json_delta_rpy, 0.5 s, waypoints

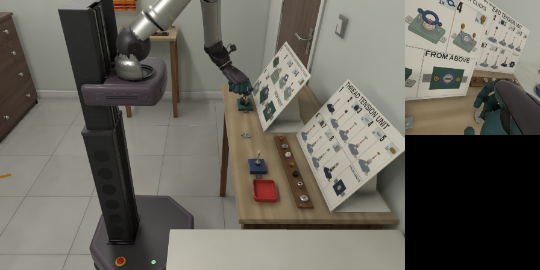R 458 165 952, 11 1 -99, 78 -62 8, 20, tips 16 23 107, 17 71 108, 6 44 74, -10 40 66, -22 39 59. Base. Camera 306 -1030 1563, -1 82 -57, 100 1 1

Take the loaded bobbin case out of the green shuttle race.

{"arm": {"position": {"x": -14.1, "y": 56.1, "z": 0.2}, "rotation": {"roll": -3.5, "pitch": -17.2, "yaw": 33.2}, "thumb": {"thumb_x": 0.1, "thumb_y": -0.3, "thumb_z": -0.1}, "index": {"index_x": 0.0, "index_y": 0.1, "index_z": 0.0}, "middle": {"middle_x": 0.0, "middle_y": 0.0, "middle_z": 0.1}, "ring": {"ring_x": 0.0, "ring_y": -0.1, "ring_z": 0.0}, "little": {"little_x": 0.2, "little_y": 0.0, "little_z": 0.0}}, "base": {"forward": -0.2, "left": -0.1, "turn_left": 0.0}}
